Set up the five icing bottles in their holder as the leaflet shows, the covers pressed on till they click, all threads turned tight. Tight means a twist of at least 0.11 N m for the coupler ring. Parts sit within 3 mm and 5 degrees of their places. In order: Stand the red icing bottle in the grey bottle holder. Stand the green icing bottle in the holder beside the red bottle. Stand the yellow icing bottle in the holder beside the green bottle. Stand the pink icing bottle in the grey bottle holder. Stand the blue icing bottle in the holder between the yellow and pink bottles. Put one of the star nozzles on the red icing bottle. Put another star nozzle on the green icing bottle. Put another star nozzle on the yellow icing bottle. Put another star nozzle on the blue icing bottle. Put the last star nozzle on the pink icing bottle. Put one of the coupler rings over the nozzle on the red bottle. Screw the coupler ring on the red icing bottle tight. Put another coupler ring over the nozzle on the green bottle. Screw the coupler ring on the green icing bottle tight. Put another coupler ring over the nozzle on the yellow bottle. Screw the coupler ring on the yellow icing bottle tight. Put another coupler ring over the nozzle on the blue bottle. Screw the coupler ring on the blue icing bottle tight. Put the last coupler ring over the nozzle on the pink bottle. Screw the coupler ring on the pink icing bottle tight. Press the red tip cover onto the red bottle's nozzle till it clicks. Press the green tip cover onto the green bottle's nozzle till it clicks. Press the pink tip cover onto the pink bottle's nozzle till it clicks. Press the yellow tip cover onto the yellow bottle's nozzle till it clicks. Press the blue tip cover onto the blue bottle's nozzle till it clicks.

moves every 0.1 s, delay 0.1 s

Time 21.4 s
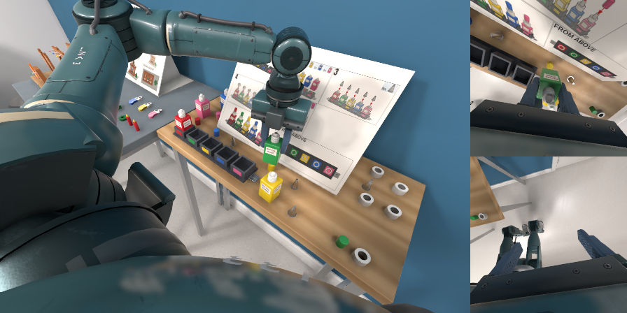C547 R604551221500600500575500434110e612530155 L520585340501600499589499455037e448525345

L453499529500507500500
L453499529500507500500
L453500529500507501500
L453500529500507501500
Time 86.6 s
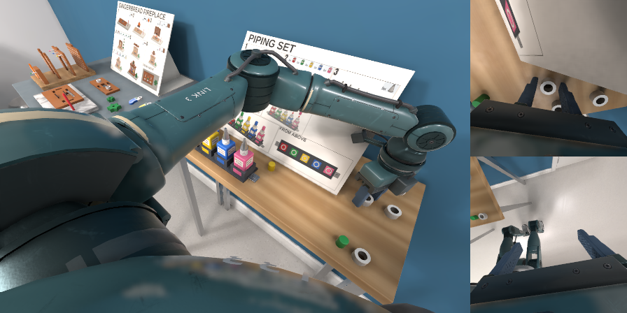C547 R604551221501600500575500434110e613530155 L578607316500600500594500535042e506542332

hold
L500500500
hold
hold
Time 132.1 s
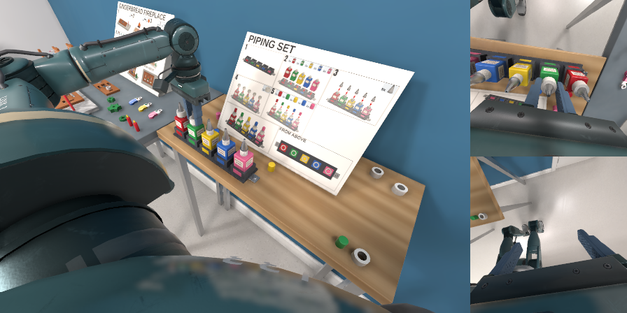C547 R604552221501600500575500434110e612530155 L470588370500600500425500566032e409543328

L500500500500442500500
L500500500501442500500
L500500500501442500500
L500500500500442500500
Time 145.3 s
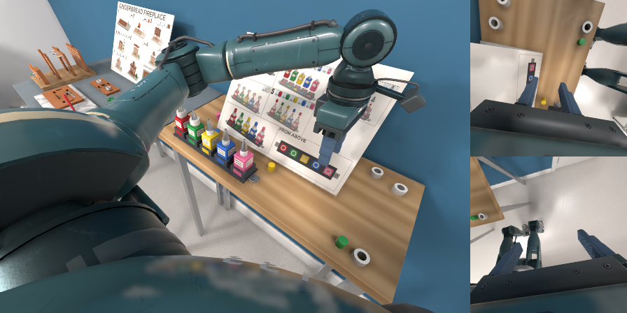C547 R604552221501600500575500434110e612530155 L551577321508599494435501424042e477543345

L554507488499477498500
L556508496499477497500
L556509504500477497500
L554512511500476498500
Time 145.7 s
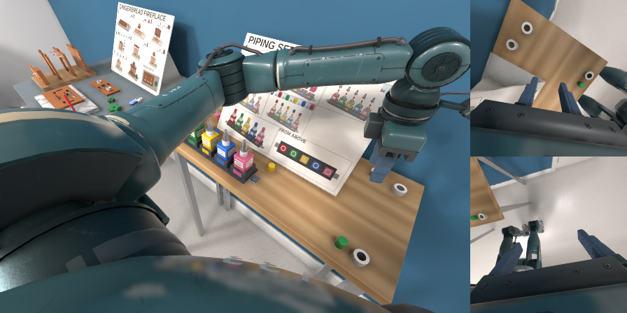C547 R604553221501600500575500434110e612531154 L574580316512599496464500407042e497543338

L552516515500476498500
L548524517500477497500
L541532516501479497500
L527536512501484498500
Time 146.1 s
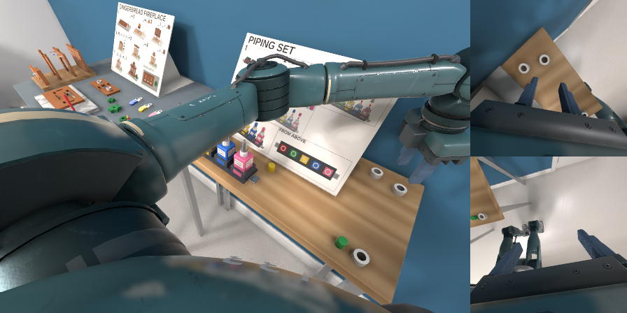C547 R604552221501600500575500434110e612531154 L596587321516599500497500400042e513544326

L514533507500491499500
L505521505500496499500
hold
L500501501
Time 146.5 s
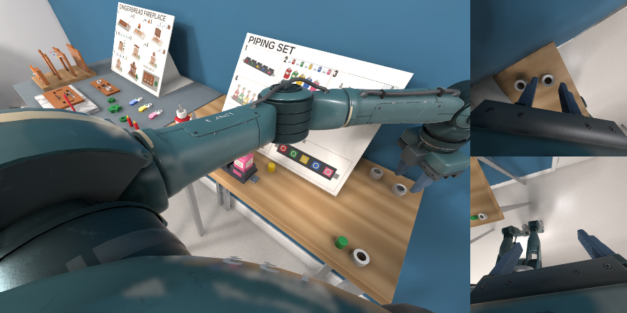C547 R604552221501600500575500434110e612530154 L604600324517599503513500401042e519549319

hold
L500502500
L500510500
L500518499500499500500
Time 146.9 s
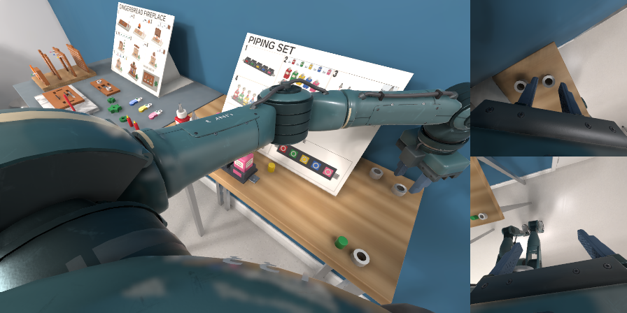C547 R604552221501600500575500434110e612531154 L604600324517598503513501401042e519550319

L499520499
L499515499
L500508499
hold
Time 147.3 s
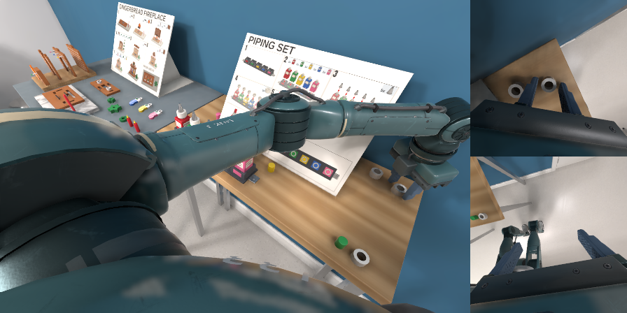C547 R604552221500600500575500434110e612531154 L603607324517598503514501401042e519553318

L500500500
hold
L500500500499499500481
hold
L500500500500500500500
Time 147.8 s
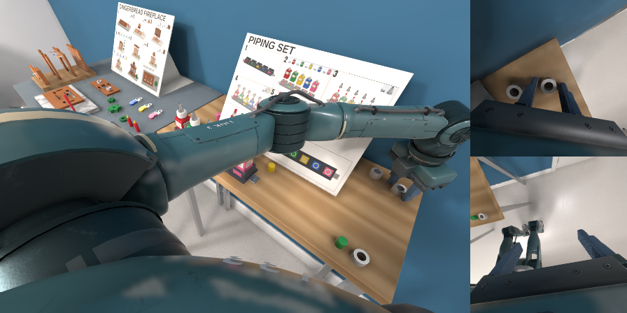C547 R604552221500600500575500434110e612531154 L604608324517598503515500401038e519554318

hold
L500498500
L499485500500500500493
L496471499500500500504
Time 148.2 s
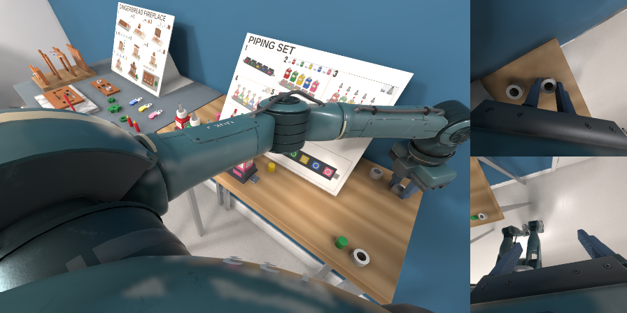C547 R604552221500600500575500434110e612531154 L603608324517598503515500401028e519554318

L488460496
L478458493e481483523
L468462490e472485528
L460468488499500500500
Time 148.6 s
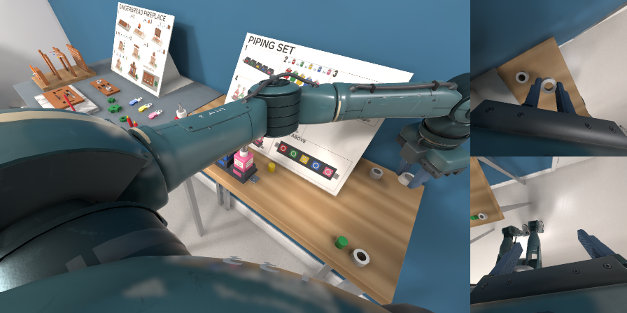C547 R604552221500600500575500434110e612531154 L599593322518598503515501401028e515548325

L455473487
L452476488
L451479493
L449482498
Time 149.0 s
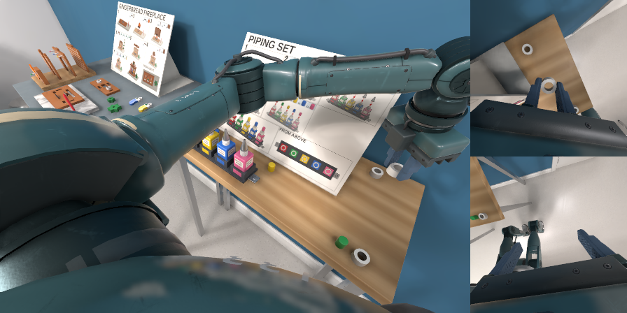C547 R604552221500600500575500434110e612530155 L581581317518598503515500401028e501544336

L448486505
L448489511
L449493517e450499515
L450496521e447499512
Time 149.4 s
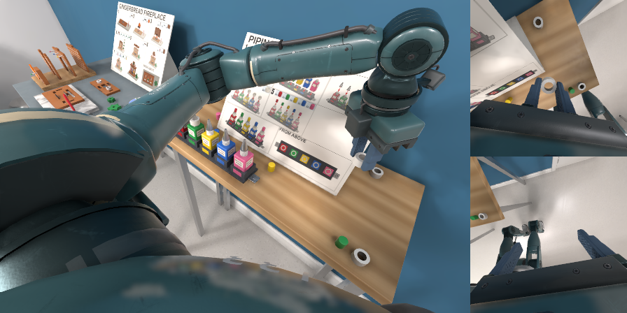C547 R604552221500600500575500434110e612530155 L559574318518598503515500401028e484544344

L451499524e447500508
L452501526
L453501527
L453500527
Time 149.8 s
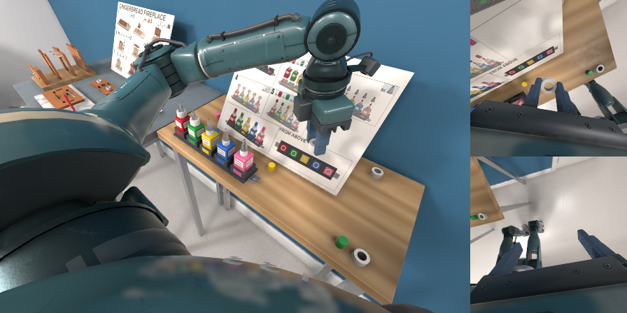C547 R604552221500600500575500434110e612530155 L539573328518598503515500401028e461544347

L453500527
L453500527
L453500527
L454501527
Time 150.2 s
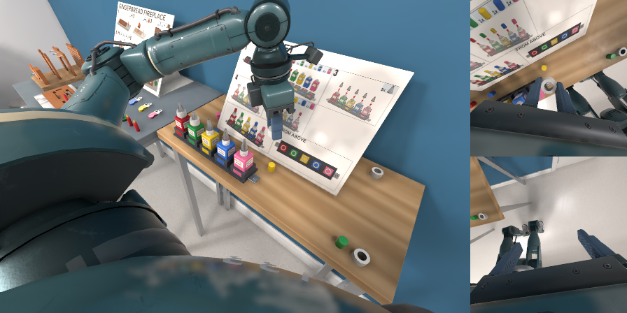C547 R604552221500600500575500434110e612530155 L519573339518598502515500401028e439544344

L453501527
L453501527
L453501527
L455503526
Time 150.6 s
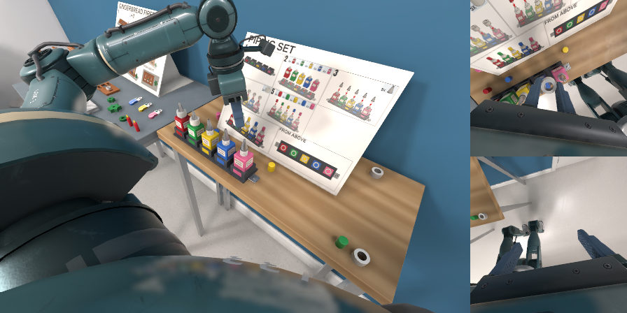C547 R604552221500600500575500434110e612530155 L499573350518598502515499401028e419542335

L462507522
L471509516
L484507509
hold
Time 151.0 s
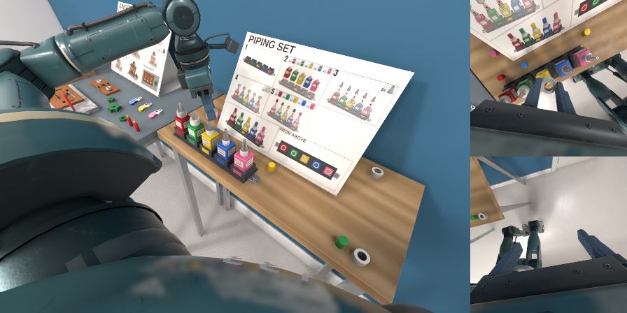C547 R604552221500600500575500434110e612530155 L483576359518598502515499401028e408539327

hold
hold
hold
L500510499
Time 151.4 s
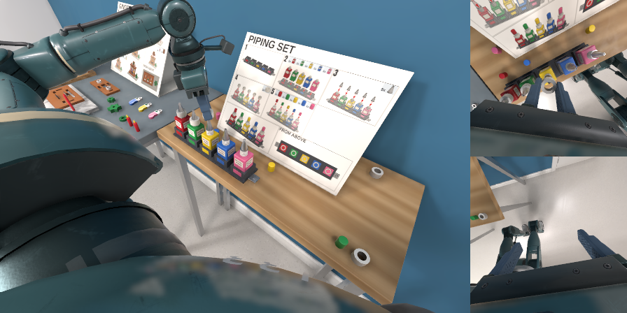C547 R604552221500600500575500434110e612530155 L482576360518598502515500401028e407539326

L501520498500500501500
L500523499
L500519500
L500514500
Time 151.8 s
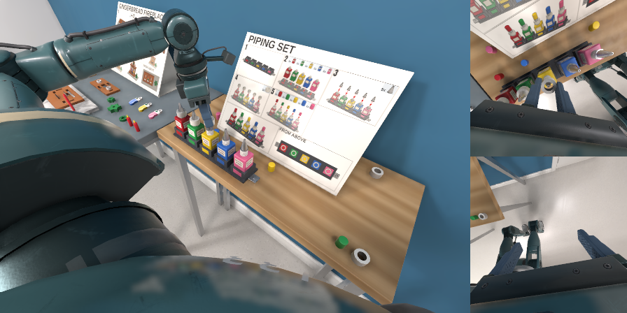C547 R604552221500600500575500434110e612530155 L482583359517599502515500401028e406539325

L500510500
L500506500
hold
hold
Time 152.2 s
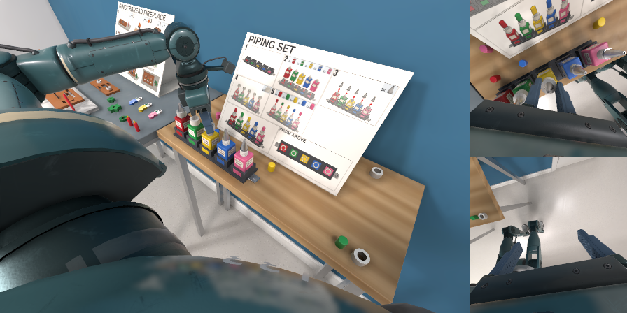C547 R604552221501600500575500434110e612530155 L482587360517598502515500401028e406539325

hold
L500501500499500500513
L500500500499500501500
L500500500499500503500
L500500500499500506500
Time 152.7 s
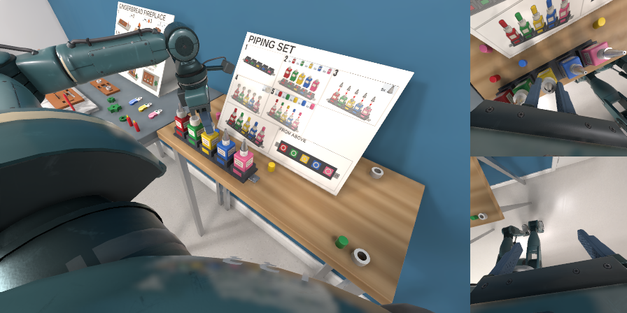C547 R604552221500600500575500434110e612530155 L482587360517599502515499401028e406539325

L500501500499500509500
L500501500499500511500
L500500500499500509500
L500500500499500506500
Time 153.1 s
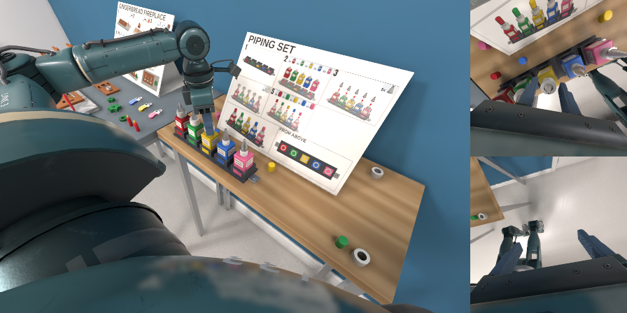C547 R604552221500600500575500434110e612530155 L482587360506600501515500401041e411542329

L499500501499500504500
hold
L500500500
hold
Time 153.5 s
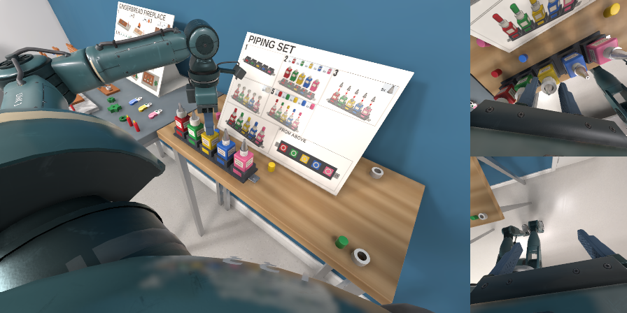C547 R604552221501600500575500434110e612530155 L482587360499600499515499401041e414543332

L500500499500496500497
L500500499501476500497e498496500
L500500499501453500500
L500500499501441500500
